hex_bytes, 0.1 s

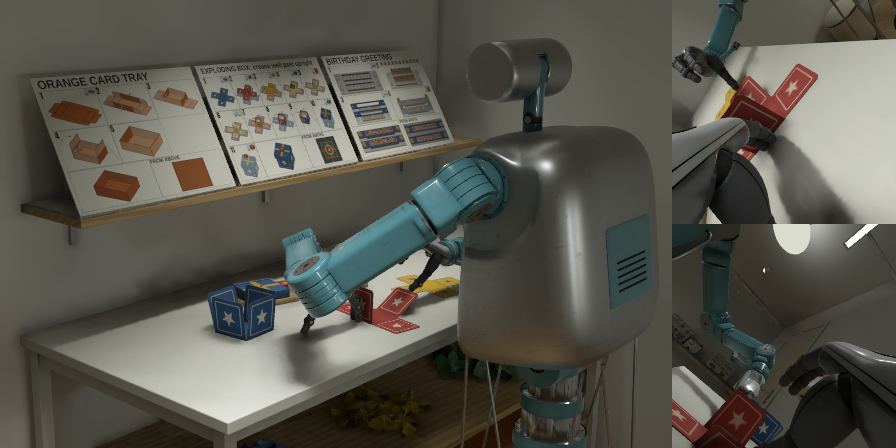R 170 654 2215, -65 52 -56, -39 -86 -34, 71, tips 15 4 124, 21 90 125, 4 89 125. L -5 735 2068, -14 98 11, -75 -4 -66, 96, tips 15 28 114, 21 -122 114, 4 -122 115. Base. Camera 740, 0 24 97, 100 -1 0

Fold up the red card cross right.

80680880B8097EC8164248008008008008008008008008007F37FB80680B80081A00080080080080780D808800800800800800800
